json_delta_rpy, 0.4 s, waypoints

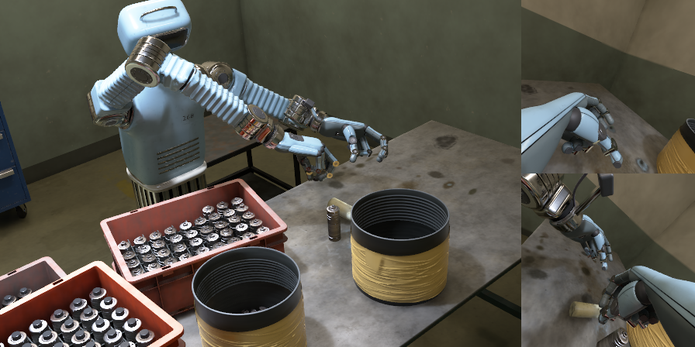R 552 167 953, -1 -1 -100, 52 86 -1, 9, tips 16 76 127, 25 101 128, 7 102 127, -9 63 62, -21 62 55. L 588 324 959, 71 -46 -53, -50 -86 8, 60, tips 16 -51 128, 26 -128 127, 6 -127 127, -9 -63 72, -20 -61 63. Camera 1718 -819 1793, -72 50 -47, 61 79 -10

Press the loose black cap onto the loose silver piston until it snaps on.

{"right": {"position": {"x": 55.8, "y": -12.1, "z": 1.0}, "rotation": {"roll": 0.3, "pitch": -0.5, "yaw": 9.6}, "grip": 0.00, "thumb": {"thumb_x": 0.0, "thumb_y": 2.8, "thumb_z": -0.8}, "index": {"index_x": -0.3, "index_y": -0.4, "index_z": -0.3}, "middle": {"middle_x": -0.1, "middle_y": -2.2, "middle_z": -0.8}, "ring": {"ring_x": -0.6, "ring_y": 0.7, "ring_z": -0.4}, "little": {"little_x": 1.1, "little_y": -0.8, "little_z": 0.5}}, "left": {"position": {"x": -23.6, "y": -70.6, "z": -14.8}, "rotation": {"roll": 0.0, "pitch": 0.0, "yaw": -0.1}, "grip": 0.55, "thumb": {"thumb_x": -0.2, "thumb_y": 0.4, "thumb_z": -0.1}, "index": {"index_x": 0.0, "index_y": 0.4, "index_z": 0.0}, "ring": {"ring_x": -0.5, "ring_y": 0.5, "ring_z": -0.2}, "little": {"little_x": 0.8, "little_y": 0.0, "little_z": 0.2}}}
